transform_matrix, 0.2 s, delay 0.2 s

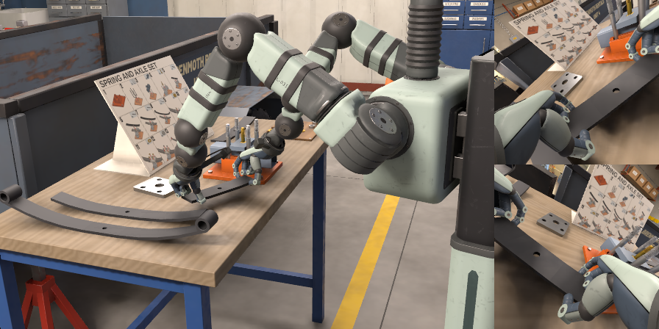R 498 9 823, 9 29 -95, 97 -26 1, 24, tips 14 15 91, 13 66 91, 6 36 55, -9 35 49. L 538 162 824, -6 -30 -95, -97 25 -2, 24, tips 13 -14 91, 13 -66 92, 5 -37 53, -8 -35 48. Base. Camera -358 1155 1388, 56 -76 -34, -81 -58 -3
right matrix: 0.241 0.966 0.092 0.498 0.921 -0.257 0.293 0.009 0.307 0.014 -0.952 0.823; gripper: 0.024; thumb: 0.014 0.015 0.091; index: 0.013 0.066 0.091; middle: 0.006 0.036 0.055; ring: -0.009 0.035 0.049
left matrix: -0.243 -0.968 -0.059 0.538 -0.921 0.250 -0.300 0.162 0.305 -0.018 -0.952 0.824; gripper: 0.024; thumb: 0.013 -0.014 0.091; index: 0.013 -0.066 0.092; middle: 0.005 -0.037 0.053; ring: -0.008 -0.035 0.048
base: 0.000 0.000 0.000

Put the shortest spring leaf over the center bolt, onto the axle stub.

right matrix: 0.239 0.967 0.091 0.498 0.921 -0.255 0.293 0.009 0.307 0.014 -0.952 0.831; gripper: 0.009; thumb: 0.014 0.030 0.086; index: 0.016 0.051 0.086; middle: 0.006 0.037 0.054; ring: -0.009 0.036 0.048
left matrix: -0.242 -0.968 -0.060 0.538 -0.921 0.249 -0.300 0.161 0.305 -0.017 -0.952 0.832; gripper: 0.009; thumb: 0.014 -0.030 0.086; index: 0.015 -0.050 0.086; ring: -0.008 -0.037 0.047
